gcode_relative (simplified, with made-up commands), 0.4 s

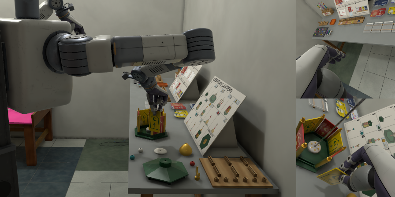R 519 -162 143, 1 -10 -99, 100 10 0, 0, tips 15 41 124, 24 53 126, 6 54 125, -10 42 56, -22 41 51. L 503 368 404, 0 0 -100, -100 0 0, 96, tips 15 12 123, 21 -106 124, 4 -106 125, -13 -107 122, -28 -104 102. Base. Camera -420 -868 528, 75 60 -27, 63 -77 4

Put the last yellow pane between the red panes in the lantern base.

T1 G91 G1 X7.4 Y54.4 Z-16.4 A-0.4 B0.2 C6.0 S0.0
